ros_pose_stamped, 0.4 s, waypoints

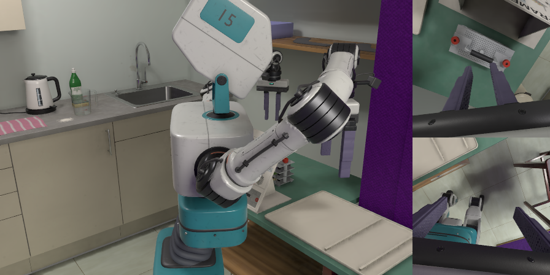R 342 -147 406, 0 0 -100, 0 -100 0, 128. L 340 631 285, 0 0 -100, -91 41 0, 34. Base. Camera -12 -1095 821, 4 94 -34, 100 -5 -2
right_pose: {position: {x: 0.3420, y: -0.1467, z: 0.4059}, orientation: {x: 1.000, y: 0.000, z: 0.000, w: 0.000}}
right_gripper: {position: 0.1280}
left_pose: {position: {x: 0.3397, y: 0.6306, z: 0.2846}, orientation: {x: -0.543, y: 0.840, z: -0.001, w: 0.001}}
left_gripper: {position: 0.0337}
base: {forward: 0.0000, left: 0.0000, turn_left: 0.000}

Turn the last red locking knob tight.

right_pose: {position: {x: 0.3421, y: -0.1466, z: 0.4060}, orientation: {x: 1.000, y: 0.000, z: 0.000, w: 0.000}}
left_pose: {position: {x: 0.3640, y: 0.5918, z: 0.2991}, orientation: {x: -0.543, y: 0.839, z: -0.001, w: 0.001}}
base: {forward: 0.0000, left: -0.0001, turn_left: 0.000}
